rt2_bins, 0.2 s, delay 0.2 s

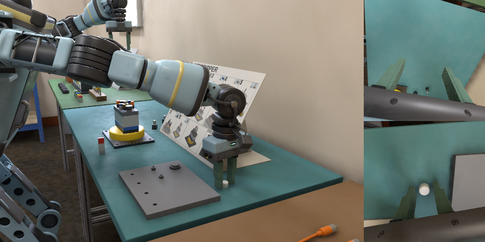R 599 -516 15, 1 0 -100, -94 -33 -1, 30. L 441 362 304, 0 0 -100, 99 17 0, 68. Base. Camera 299 -1175 381, 26 92 -28, 96 -28 -1

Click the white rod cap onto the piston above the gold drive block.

0 128 128 128 128 128 128 254 128 128 128 128 128 128 98 128 128 128
